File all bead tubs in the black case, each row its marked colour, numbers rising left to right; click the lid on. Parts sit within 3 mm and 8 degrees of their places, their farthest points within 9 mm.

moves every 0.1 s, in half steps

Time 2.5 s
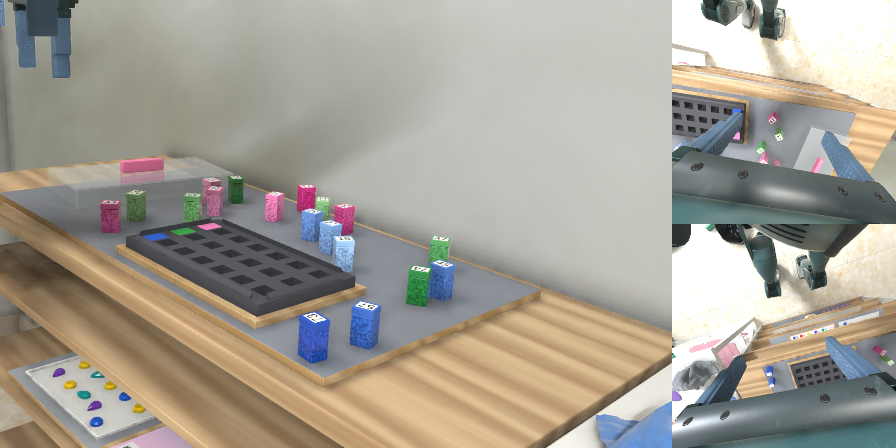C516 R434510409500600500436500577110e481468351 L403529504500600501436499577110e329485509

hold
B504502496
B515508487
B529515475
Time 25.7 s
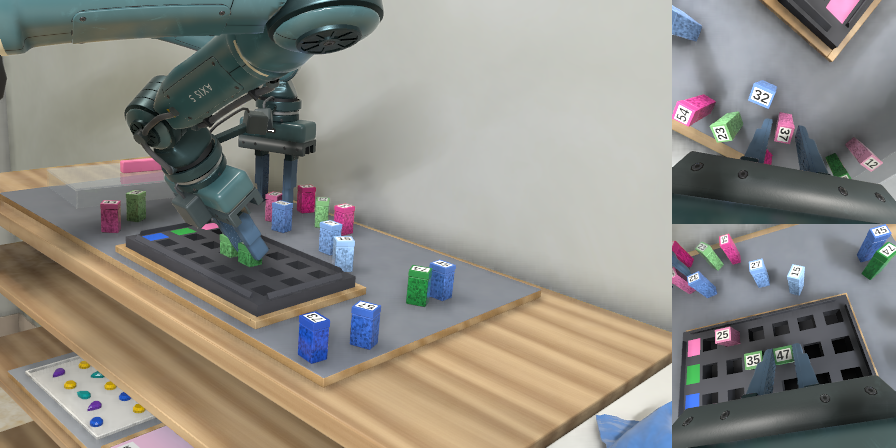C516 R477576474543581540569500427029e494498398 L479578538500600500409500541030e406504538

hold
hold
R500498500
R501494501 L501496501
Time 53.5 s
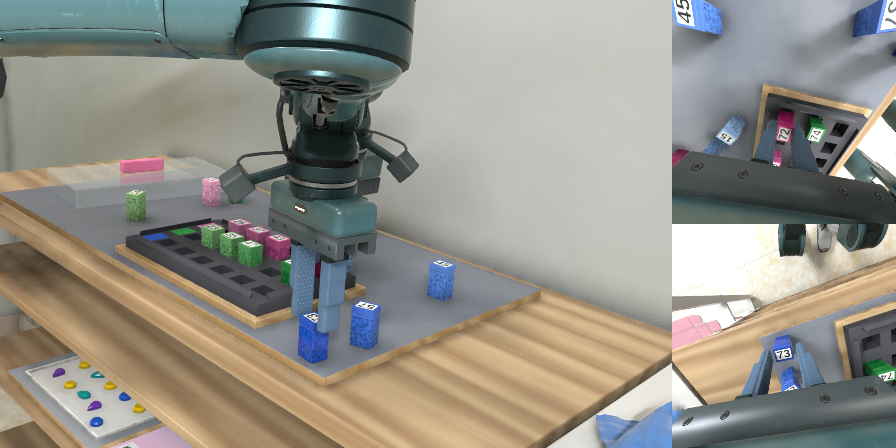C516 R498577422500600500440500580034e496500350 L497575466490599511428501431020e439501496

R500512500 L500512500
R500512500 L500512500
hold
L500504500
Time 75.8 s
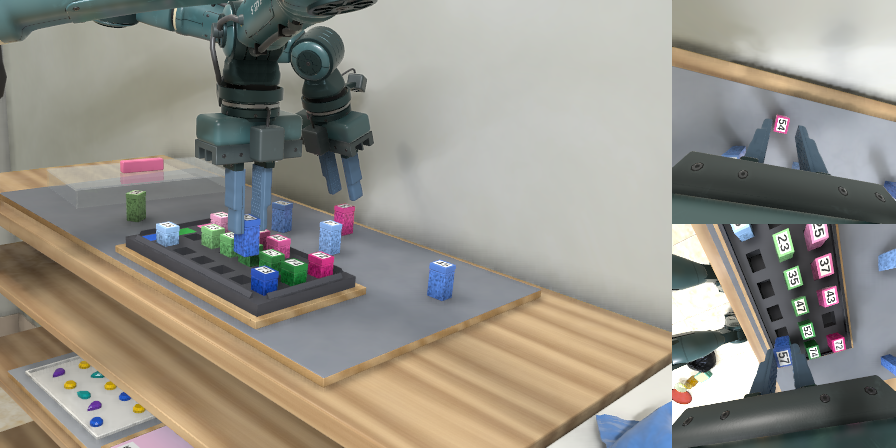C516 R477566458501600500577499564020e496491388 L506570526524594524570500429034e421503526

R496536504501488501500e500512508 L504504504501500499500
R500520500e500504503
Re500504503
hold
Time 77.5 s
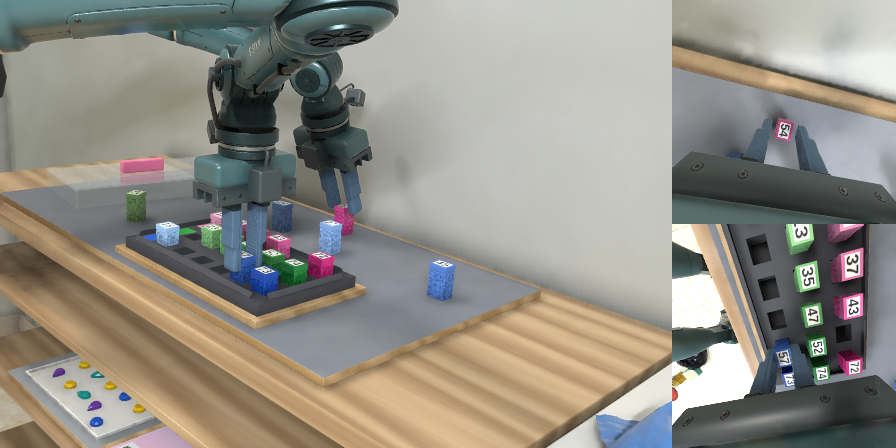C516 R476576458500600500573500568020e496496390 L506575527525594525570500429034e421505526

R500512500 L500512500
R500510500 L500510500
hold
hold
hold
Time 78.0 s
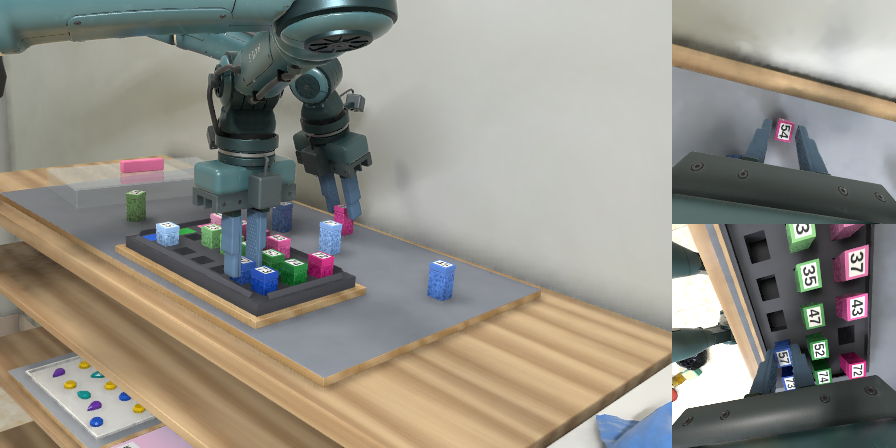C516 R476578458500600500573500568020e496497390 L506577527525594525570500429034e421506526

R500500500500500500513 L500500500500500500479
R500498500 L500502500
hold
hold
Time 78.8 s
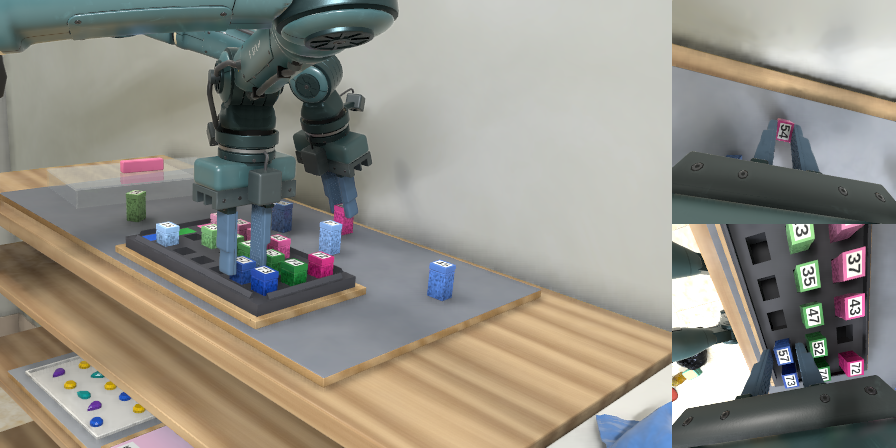C516 R476576458500600500573500568033e496496390 L506576527525594525570500429020e421505526

R516456499501510499500 L497432489497490500500
R535456496503522497500 L493422476494478503500
R568472492504544496500 L486434452493458504500e513458482
R596488489507562496500 L481456429490442504500e524464470
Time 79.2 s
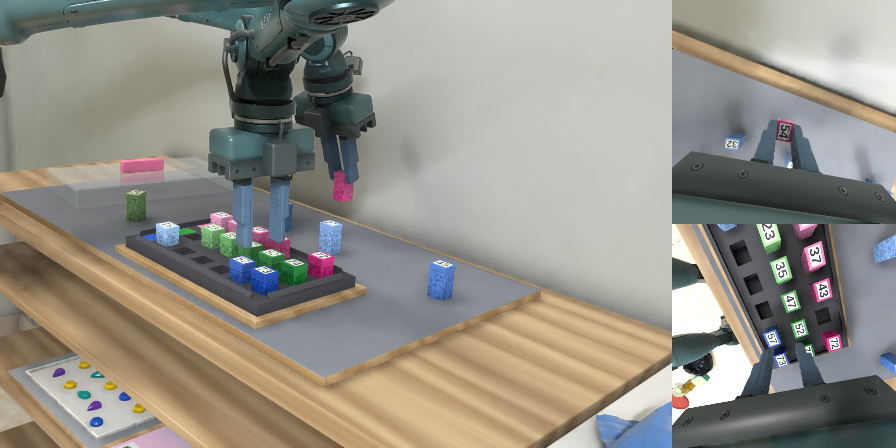C516 R483568457502600502583497555033e497492385 L504562522520595525581499441020e421498525

R616500486509574497500 L475480418490430504500
R620500485510576496500 L474494414491426506500
R620502485510578496500 L472502412494424506500
R622500486511578497500e502502482 L474500411497422506500
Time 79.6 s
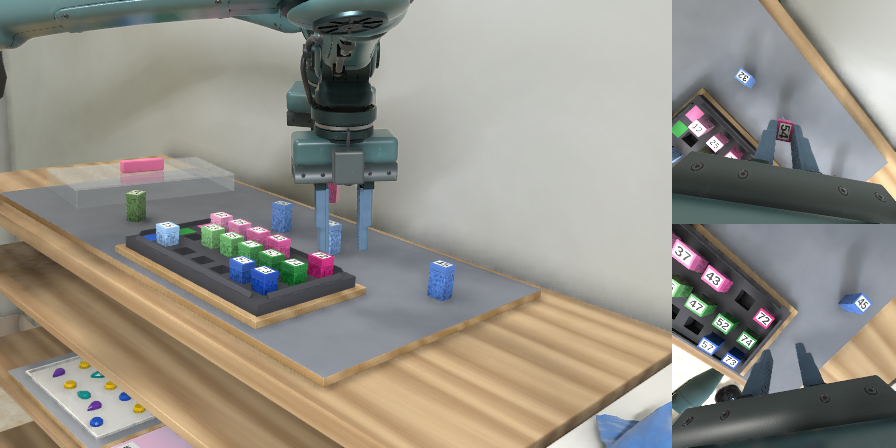C516 R508568454507600506600493504033e498494378 L499559504504597526599499488020e428496517

R623500485513578499500 L472500409501422504500
R622498486516576499500 L472502407506424506500e536500439
R617502485514574500500 L474506408508424506500e536502434
R608504486514568500500 L476512411510428504500
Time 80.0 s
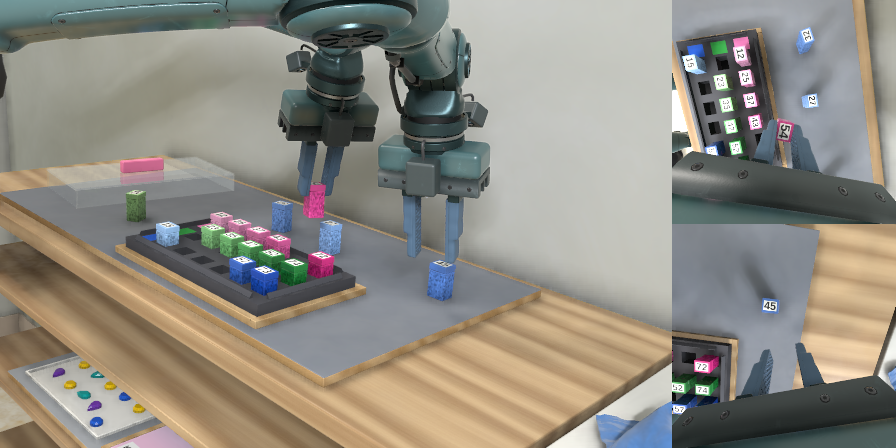C516 R533568451512599511587495451033e498496377 L494560485486595526591501542020e435496505

R582504492511552500500 L479528428510440504500
R552504496508534500500 L485542448508458503500
R525502500504516499500 L492546472504478501500
R508502500 L497538489501492499500
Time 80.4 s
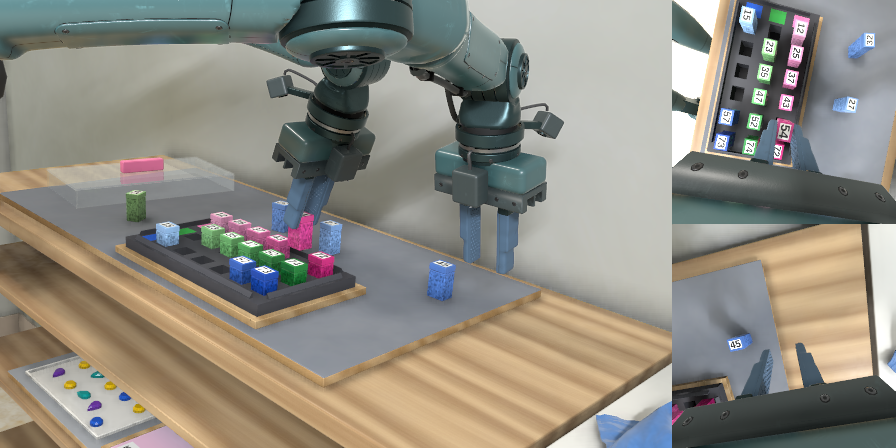C516 R546568449515598514570500428033e498499379 L490567473476594526573500568020e439502496

L500520500
L501508501
hold
hold
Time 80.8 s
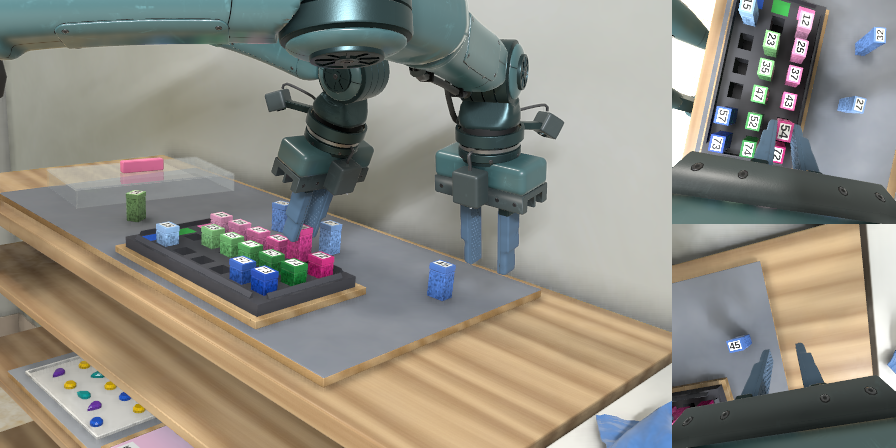C516 R546569449515598514570499428033e498499379 L491570473477594526573499569020e440503496

hold
L500504500
L500508500
L500512500
L500512500
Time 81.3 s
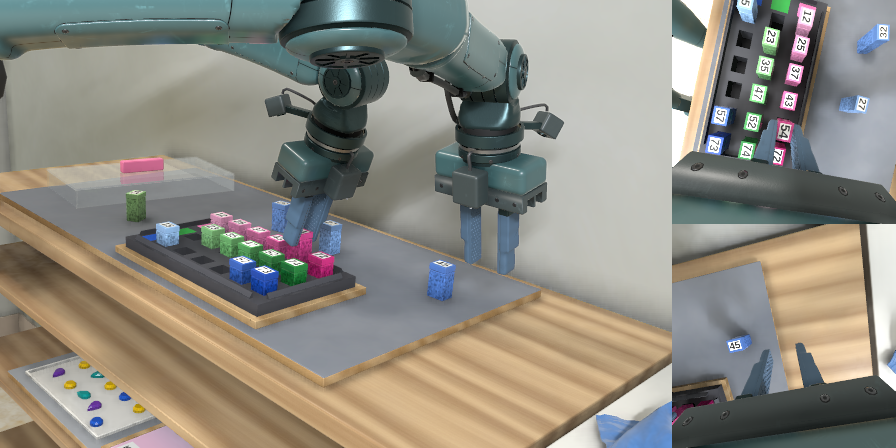C516 R546568449515598514570499428033e498499379 L491572473477594526573499569020e440504496

L500512500
L500512500
L499512499
L499512499
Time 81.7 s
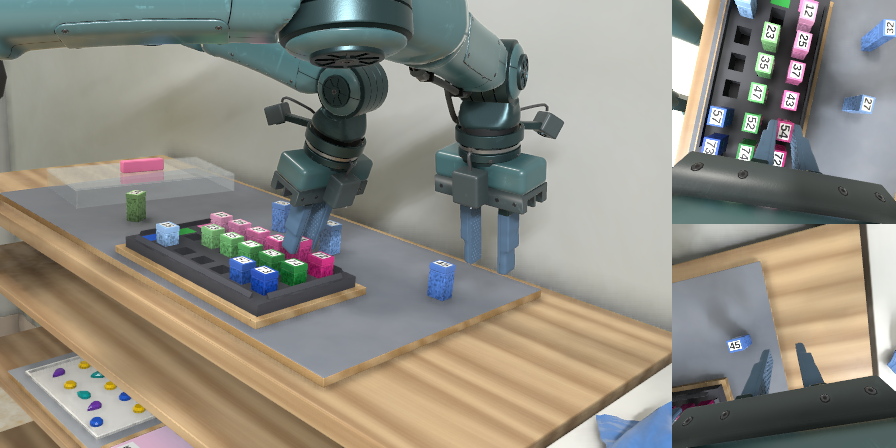C516 R546568449515598514570499428033e498499379 L490574473477594526573499569020e440506495

L500512500
L500512500
L500510500
L500506500
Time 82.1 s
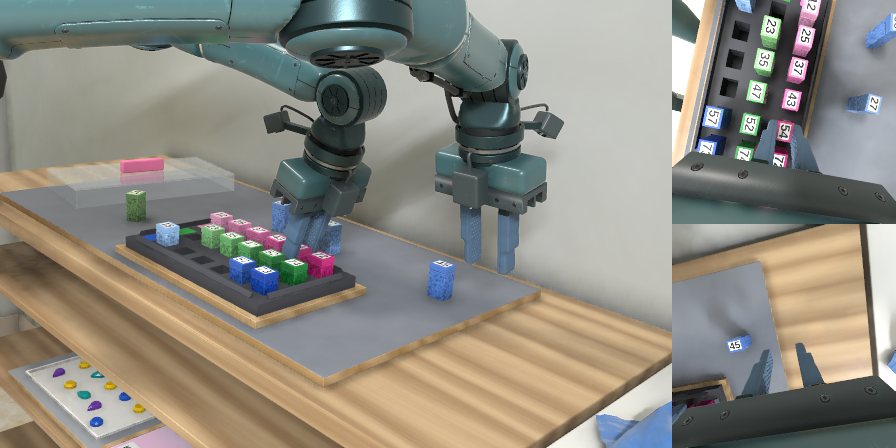C516 R546568449515598514570499428033e498499379 L490576473477594526573499569020e440507495

hold
hold
L500500500500500500513
hold
L500498500
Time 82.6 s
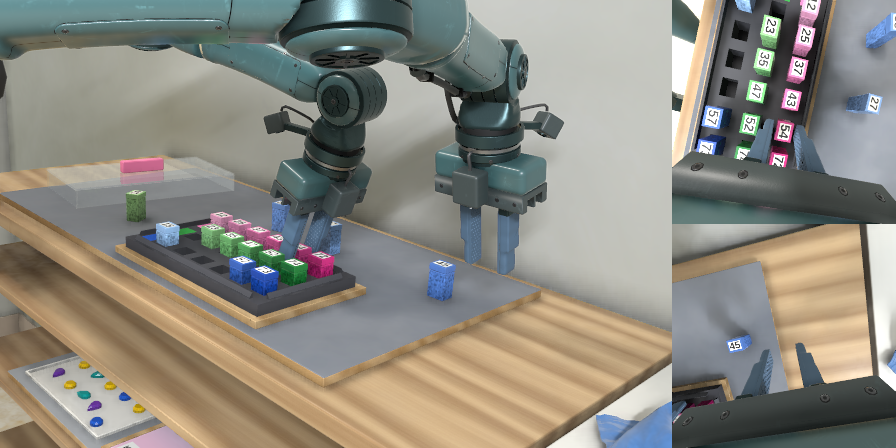C516 R546569449515598514570499428033e498499379 L490576473477594526573499569033e440507495

hold
L500496500
L500494500
L500482500
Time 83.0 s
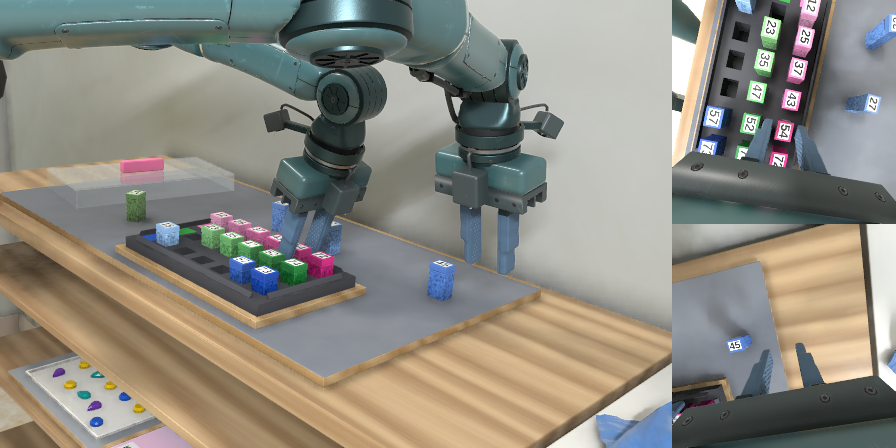C516 R545568449515598514570499428033e498499379 L490576473477594526573499569033e440507495

L500468503500502500500e499476507
L499460516496510501500e491468520
L496462535490524501500
L491476565480544503500
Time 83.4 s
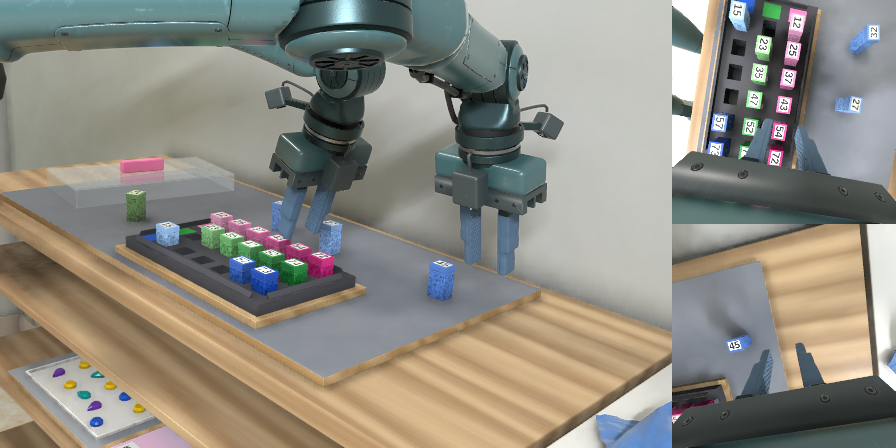C516 R545569449515598514570499429033e498499379 L490569476478594525578502563033e438502500

L487488589475564503500
L484500606472576503500
L485500610472582500500e437498593
L484502612475584497500e430496586
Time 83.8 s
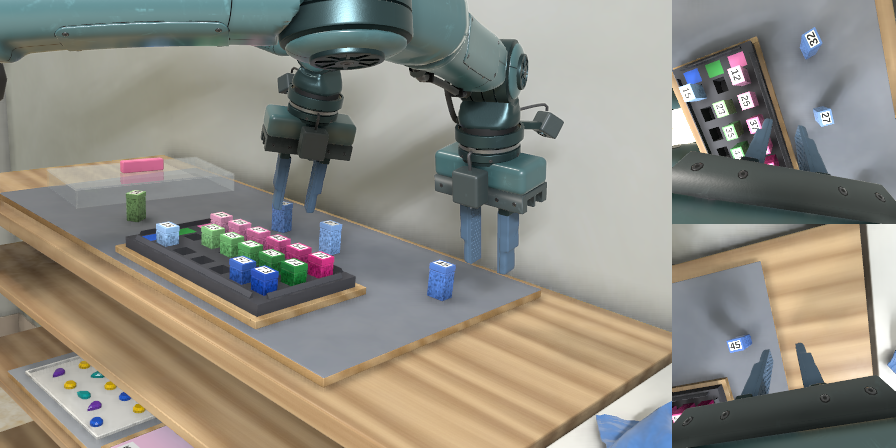C516 R545568449515598514570499429033e498499379 L487567497487598515598511516033e427500519

L482502610477584494500
L482510607479582493500
L485516602482578493500
L490522578487560493500
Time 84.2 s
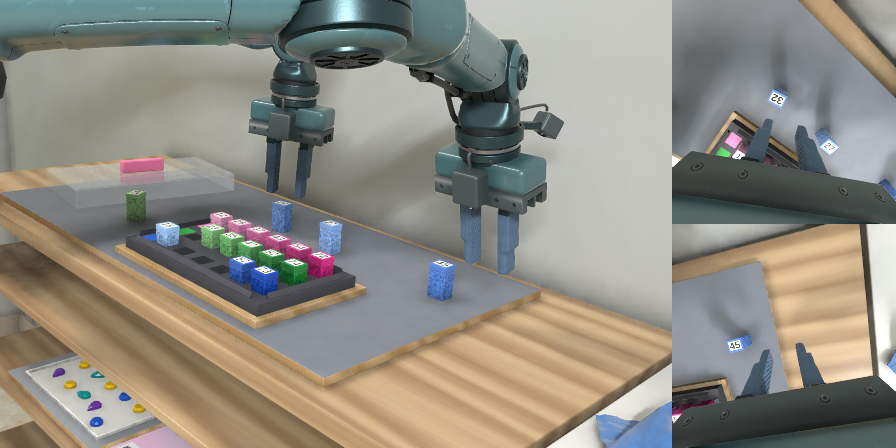C516 R545569449515598514570499428033e498499379 L483569519497600504591505458033e413503533

L493520549493538493500
L496514521497520497500
L499506507
hold
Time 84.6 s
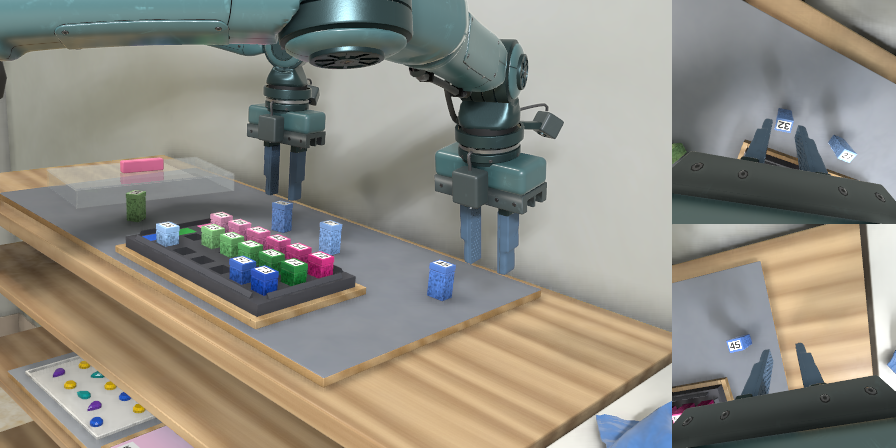C516 R545568449515598514570499428033e498499379 L482572525500600501581501442033e409505536

hold
L500506500
L499514499
L499522499
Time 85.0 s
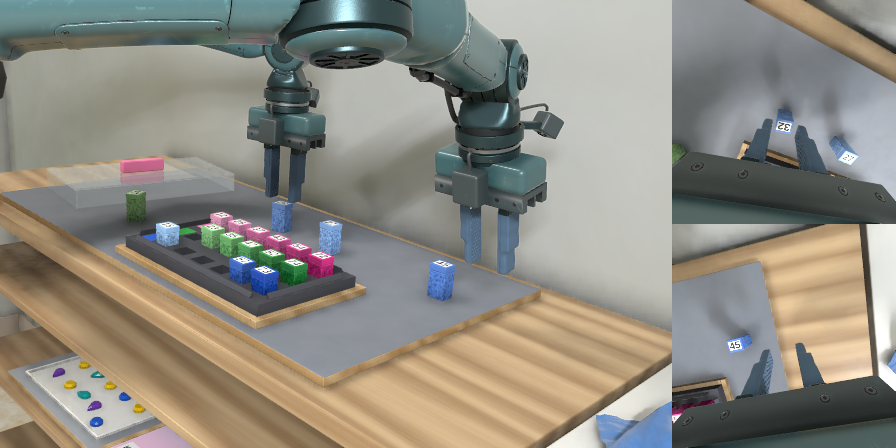C516 R546568449515598514570499428033e498499379 L482573525500600501582501442033e409506535

L500524500e499504499
L500520500
L500516500
L500510500
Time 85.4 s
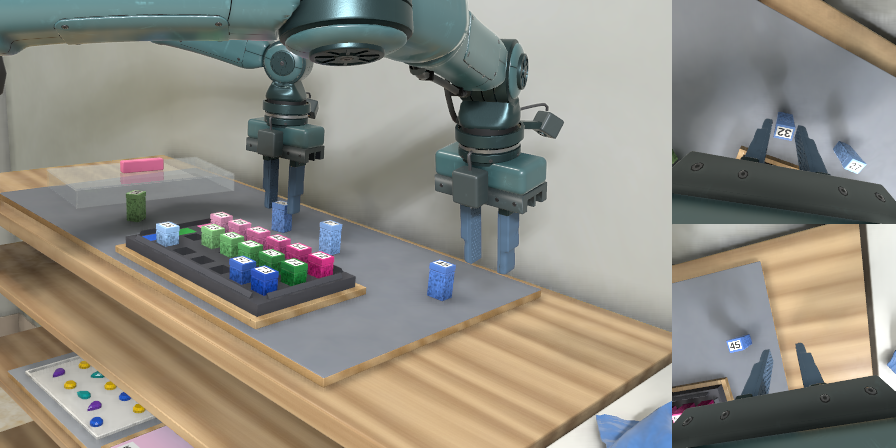C516 R546568449515598514570499428033e498498379 L482577525500600501582501442033e410507535

hold
hold
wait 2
R500498500 L500500500500500500484
L500502500
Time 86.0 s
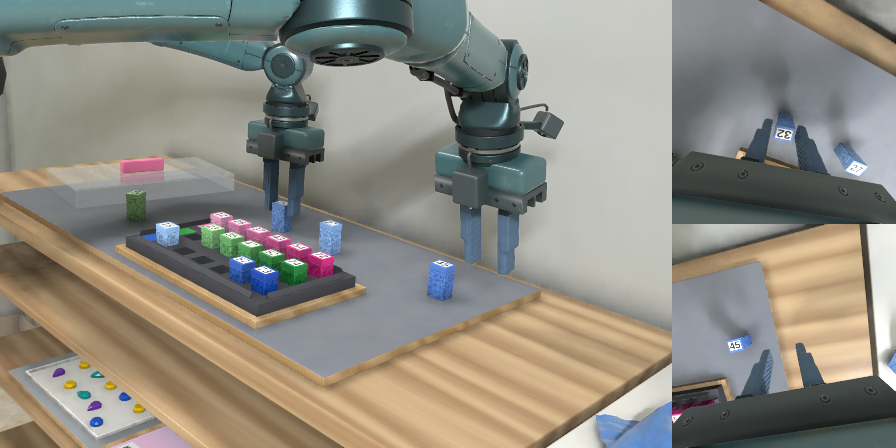C516 R545568449515598514570499429033e498498379 L482578525500600501582501442031e410507535

R500498500
R500498500
hold
R500498503 L500498500
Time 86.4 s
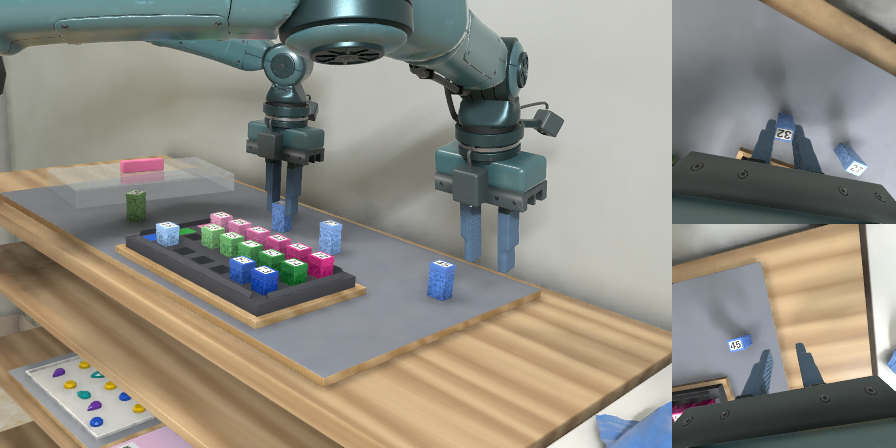C516 R545568449515598514570499428033e498498379 L482578525500600501582501442024e410507535

R496496510 L500480500500500500490
R490496521 L500458500500498500500
R479498538 L497432491500486500500
R471502554 L492424480500468500500
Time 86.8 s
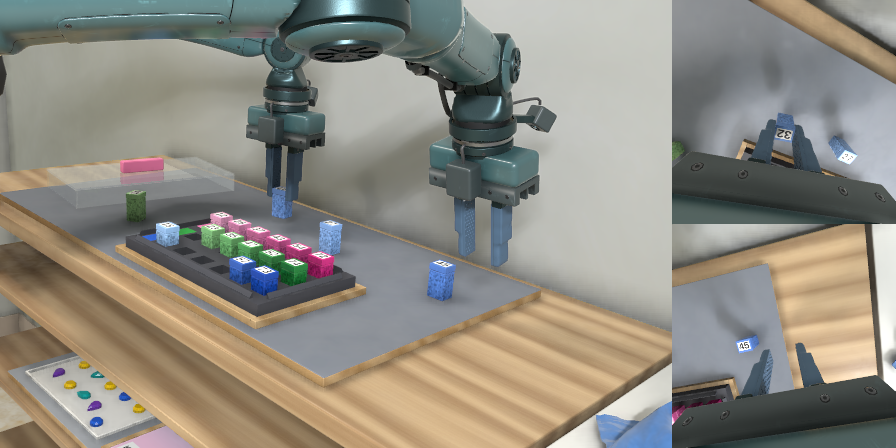C516 R543567453515598514570499428033e498498382 L482570525500600501584501445024e409504536

R467508561 L486434463500442500500e490458504
R467514561 L478456449500416500500
R474518545 L475480438500400500500
R484518530 L473492433499394501500
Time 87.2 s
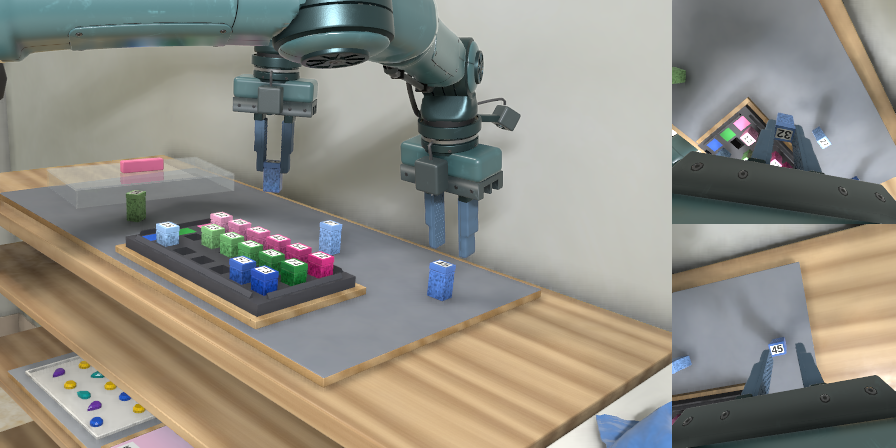C516 R537570465515598514570499429033e496500392 L478560515500600502600500496024e407498537

R493512513 L473500433499392501500e503488497
R497506506 L473500433500394500500
L473500433500392500500
L473500433500392500500
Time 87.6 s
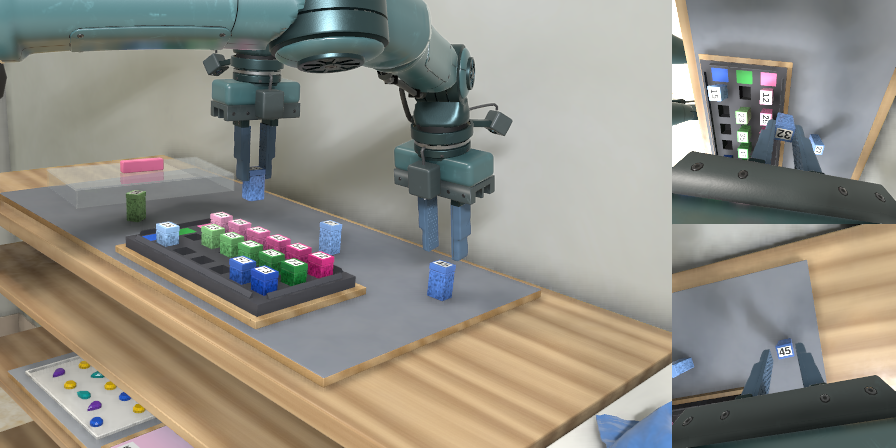C516 R536571467515598514570499428033e495501394 L473560501500600502575499566024e407496536

L473500433500392500500e511490492
L473500433499392499500e510482490
L472500435499392499500
L472502435499392501500
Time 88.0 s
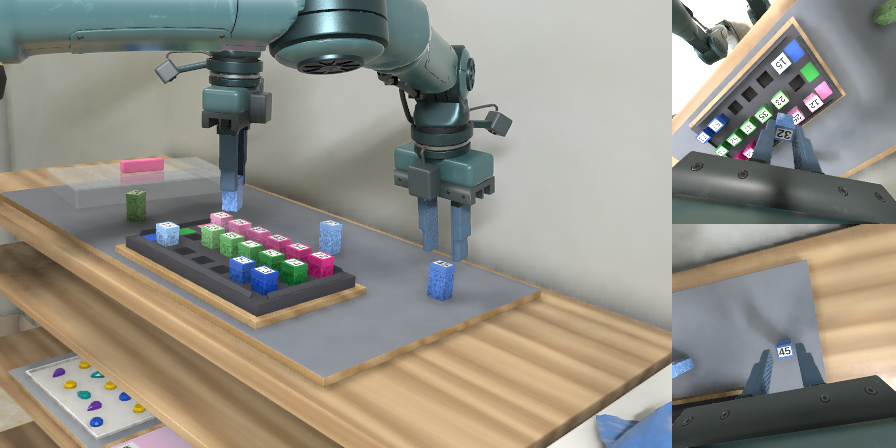C516 R536572467515598514570499429033e495501394 L467560488501600501509499600024e410493534

L475504435499394501500
L476512436500398500500e524494482
L480530449500416500500e523500483
L485544465499438499500
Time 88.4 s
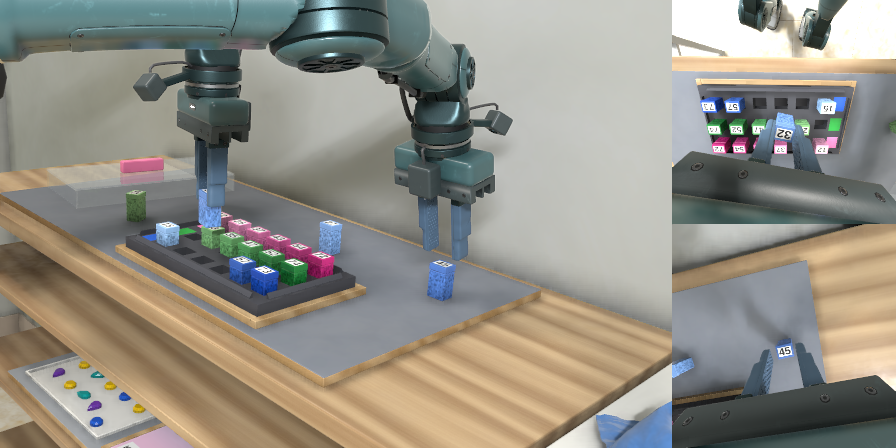C516 R536571467515598514570499428033e495501394 L462563475500600502443499582024e415492530

L490546482497466500500
L497536494500486500500
L500520500
hold
